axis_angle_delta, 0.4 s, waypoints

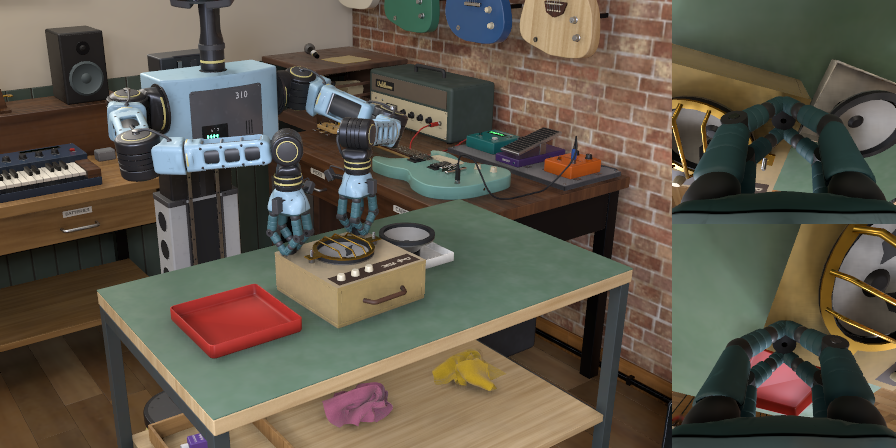R 515 -69 105, 0 0 -100, 91 42 0, 0, tips 19 -1 130, 19 5 130, -19 3 130, -19 -4 130. L 510 112 105, 0 0 -100, -28 96 0, 0, tips 19 2 130, 19 -4 131, -19 -3 130, -19 3 130. Base. Camera 1904 -899 770, -77 53 -36, 57 82 -1

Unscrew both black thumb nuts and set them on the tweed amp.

right position: 0.0 0.0 -0.1; rotation: -0.28 0.94 0.19 0.1; thumb: 0.0 1.1 -0.5; index: 0.0 -1.6 -0.8; middle: 0.0 -1.5 -0.8; ring: 0.0 1.6 -0.9
left position: 0.1 0.0 -0.1; rotation: 0.03 1.00 -0.02 0.1; gripper: 0.1; thumb: 0.0 -0.2 -0.3; index: 0.0 0.4 -0.3; middle: 0.0 0.4 -0.4; ring: 0.0 -0.3 -0.2
